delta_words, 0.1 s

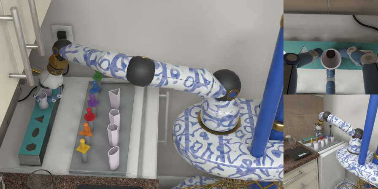R -382 1139 1226, -43 90 1, 48 22 85, 36, tips 0 -26 146, 23 13 146, -22 13 146. Base. Camera 2091, 0 68 74, 100 0 0

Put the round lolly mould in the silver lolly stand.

R down 14 tipaway 0 close 15t500504499i495498498m505497498 B500500500
